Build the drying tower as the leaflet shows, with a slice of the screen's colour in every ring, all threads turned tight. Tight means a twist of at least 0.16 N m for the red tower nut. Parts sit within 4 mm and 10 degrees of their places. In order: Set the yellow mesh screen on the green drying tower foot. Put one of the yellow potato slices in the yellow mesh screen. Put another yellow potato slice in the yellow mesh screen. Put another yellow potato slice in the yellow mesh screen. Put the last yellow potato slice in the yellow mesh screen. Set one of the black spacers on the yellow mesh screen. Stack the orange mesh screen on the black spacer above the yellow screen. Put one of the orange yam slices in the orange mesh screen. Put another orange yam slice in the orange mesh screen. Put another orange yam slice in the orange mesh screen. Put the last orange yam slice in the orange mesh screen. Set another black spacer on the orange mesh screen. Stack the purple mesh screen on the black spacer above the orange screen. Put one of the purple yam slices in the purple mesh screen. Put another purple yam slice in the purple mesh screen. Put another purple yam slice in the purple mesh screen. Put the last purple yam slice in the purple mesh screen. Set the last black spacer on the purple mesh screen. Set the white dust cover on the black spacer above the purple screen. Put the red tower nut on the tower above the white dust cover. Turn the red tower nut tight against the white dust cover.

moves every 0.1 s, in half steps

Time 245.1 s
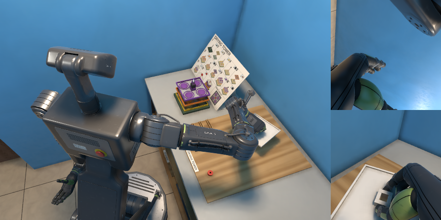C550 R616732416543587524563490423015t515525624i515565626m507545563r490543556l478542551e568671353 L356786351466425444508438578096t515512623i521394624m504394625r487393622l472396602e369734405

R415462557494464501500e502492504
R417464555496462502500e502490504
R423468549498462504500e502490502
R430470546499462506500
R434472542499462506500
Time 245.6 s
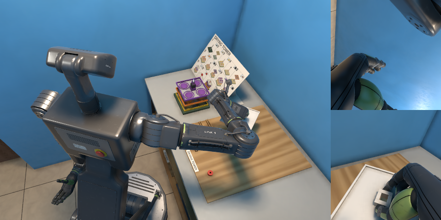C550 R595723431531589534586490449015t515525624i515565626m507545563r490543556l478542551e568669353 L356786351466425444508438578096t515512623i521394624m504394625r487393622l472396602e368734405

R436472540501462506500
R438474539501462506500
R440474537503460506500
R441474535504460504500
R441476533504462504500
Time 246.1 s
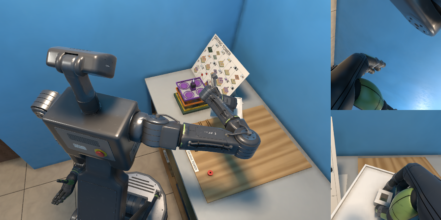C550 R578717442512589543598495483015t515525624i515565626m507545563r490543556l478542551e568667352 L356786351466425444508438578096t515512623i521394624m504394625r487393622l472396602e368734405

R441476533503462506500
R443476535503462506500
R440474537506462505500
R434474538506462505500
R430472540504468502500
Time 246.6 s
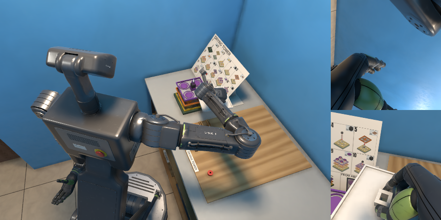C550 R561711451492588548598499518015t515525624i515565626m507545563r490543556l478542551e568666352 L356786351466425444508438578096t515512623i521394624m504394625r487393622l472396602e368734405

R430474540502476502500
R445480535502486502500
R464486525e499508534
R483492513
hold
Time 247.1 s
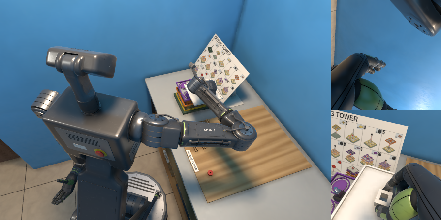C550 R549706459485587547595500530015t515525624i515565626m507545563r490543556l478542551e568669361 L356786351466425444508438578096t515512623i521394624m504394625r487393622l472396602e369734405

hold
hold
hold
hold
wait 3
R490498521t500514497
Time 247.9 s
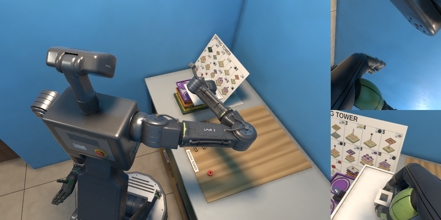C550 R549706459485587547595500530015t515525624i515565626m507545563r490543556l478542551e568670361 L356786351466425444508438578096t515512623i521394624m504394625r487393622l472396602e369734405

R482498545
R474498570498500498500
R470498584
R470498588
R473498578
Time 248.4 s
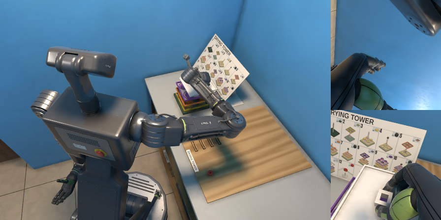C550 R543707477486587546595500530015t514525624i515565626m507545563r490543556l478542551e564677381 L356786351466425444508438578096t515512623i521394624m504394625r487393622l472396602e369734405

R479500556e479506556
R485502535
R492506519
R495512510
R498520502
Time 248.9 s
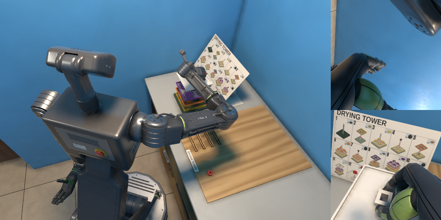C550 R540709487486587547596500530015t514525624i515565626m507545563r490543556l478542551e560679391 L356787351466425444508438578096t515512623i521394624m504394625r487393622l472396602e368734405

R498522498
R498514498
hold
hold
Rt502515497
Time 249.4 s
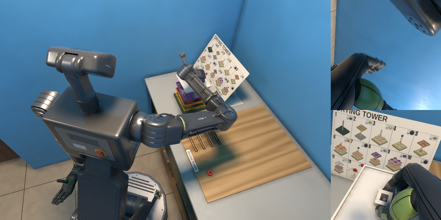C550 R539712487486587547595500530015t514525624i515565626m507545563r490543556l478542551e559680391 L356786351466425444508438578096t515512623i521394624m504394625r487393622l472396602e368734405

hold
hold
hold
R500496496
hold
R498496498
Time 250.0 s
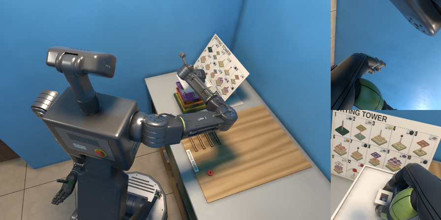C550 R540712487486587547596500530015t514525625i515565626m507545563r490543556l478542551e560680390 L356786351466425444508438578096t515512623i521394624m504394625r487393622l472396602e368734405

hold
hold
R498498498500502502500
R496502496502504504500
R496510496
R498516498
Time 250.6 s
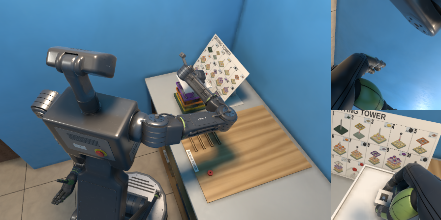C550 R539713487485587547596501528015t514525625i515565626m507545563r490543556l478542551e559681390 L356786351466425444508438578096t515512623i521394624m504394625r487393622l472396602e368734405

R498522500
R498522498
R500514498
hold
hold
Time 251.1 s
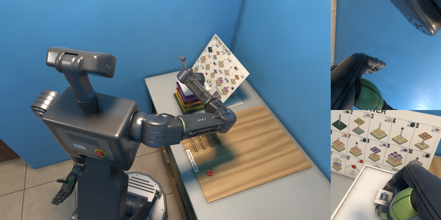C550 R539718487485587548596501528015t515525625i515565626m507545563r490543556l478542551e559683390 L356787351466425444508438578096t515512623i521394624m504394625r487393622l472396602e368734405

Rt502511497i502489497
Rt501504499i501496499
R498496498t500499500i500501500
Rt500497500i500503500
R501488494t500495500i500505500
R503478488t500489500i500513500m500499505r500498504l500498504
R504466480t500494500i500510500m500498507r500499504l500499503
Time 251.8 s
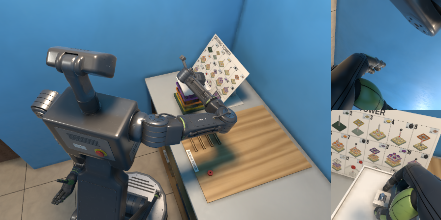C550 R539716486485587547596501528022t515520625i515570626m507545563r490543556l478542551e560682389 L356786351466425444508438578096t515512623i521394624m504394625r487393622l472396602e368734405

R504462478i500505500m499499509r500498507l501498506
R503474484t500501500l501499504
R501490494m500501504r500500504l500500503
Rr500500502l500500502
Rr500500502
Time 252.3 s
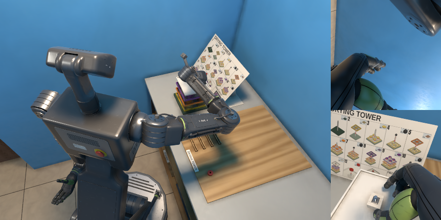C550 R540711483485587548596501528029t515516625i515577626m506544573r490541564l478539558e561680387 L356787351466425444508438578096t515512623i521394624m504394625r487393622l472396602e368734405

Rm500500501
Rr500500501l501500501
Rt500499500i500501500m500500501r500500501
Rt500493501i501509501m499501512
Rt500483501i504518501m498514535
Rt500477499i507523499m499537546
Rt500480497m501557535
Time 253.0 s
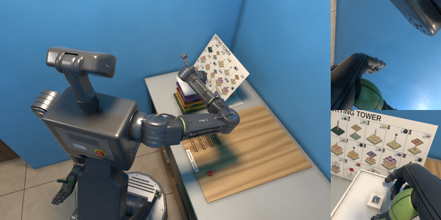C550 R540711483485587547596501528052t515504626i518592627m505550601r490540566l479539560e561680387 L356786351466425444508438578096t515512623i521394624m504394625r487393622l472396602e368734405

Ri505510498m502547515
Rm501527502
hold
Ri500502499
hold
